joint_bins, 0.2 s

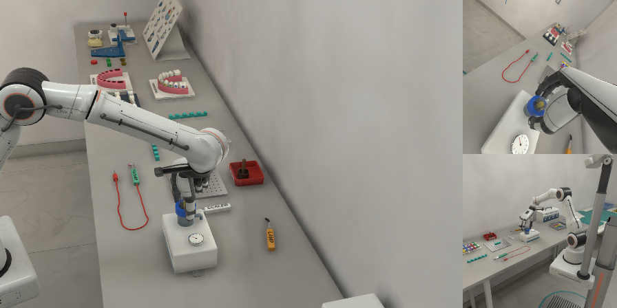R joints 27 27 88 10 91 -142, 597 -129 126, 0 0 -100, 26 97 0, 62, tips 21 25 177, 34 108 178, 9 108 178, -14 57 94, -30 56 85. Torso joints 503. Base. Camera 40 -1182 1028, 47 71 -52, 84 -54 3

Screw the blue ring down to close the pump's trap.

128 128 129 128 128 128 115 128 128 128 128 128 128 128 128 128 128 128 128 128 128 128 128 128 128 128
